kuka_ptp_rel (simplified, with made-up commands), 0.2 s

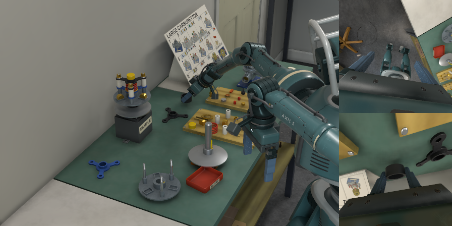R joints 12 95 -87 46 32 23 -73, 189 -879 41, 43 -48 -77, 74 67 0, 49. L joints 133 32 -95 107 130 -97 75, 340 93 393, 0 0 -100, 0 -100 0, 110. Torso joints 432. Base. Camera 866 1052 1198, -25 -82 -52, -95 31 -2

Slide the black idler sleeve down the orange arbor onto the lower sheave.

R: PTP_REL {A1 3.50, A2 8.48, A3 -1.61, A4 12.25, A5 2.83, A6 -0.76, A7 -8.11}
R: GRIP(43.1)
L: PTP_REL {A1 0.00, A2 -0.11, A3 0.00, A4 -0.09, A5 0.01, A6 -0.01, A7 0.01}
